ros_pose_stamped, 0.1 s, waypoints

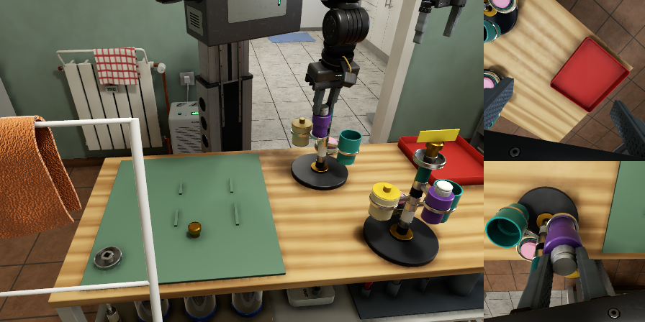R 531 -53 251, -17 3 -98, -18 -98 0, 27. L 562 264 393, 0 0 -100, 0 100 0, 110. Base. Camera 1112 -619 647, -71 40 -58, 50 87 0
right_pose: {position: {x: 0.5307, y: -0.0525, z: 0.2513}, orientation: {x: -0.992, y: 0.091, z: 0.087, w: 0.007}}
right_gripper: {position: 0.0269}
left_pose: {position: {x: 0.5623, y: 0.2641, z: 0.3933}, orientation: {x: 0.000, y: -1.000, z: 0.000, w: 0.000}}
left_gripper: {position: 0.1100}
base: {forward: 0.0000, left: 0.0000, turn_left: 0.000}

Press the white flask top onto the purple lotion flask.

right_pose: {position: {x: 0.5307, y: -0.0525, z: 0.2213}, orientation: {x: -0.992, y: 0.096, z: 0.087, w: 0.010}}
right_gripper: {position: 0.0016}
left_pose: {position: {x: 0.5624, y: 0.2644, z: 0.3932}, orientation: {x: 0.001, y: -1.000, z: 0.000, w: 0.000}}
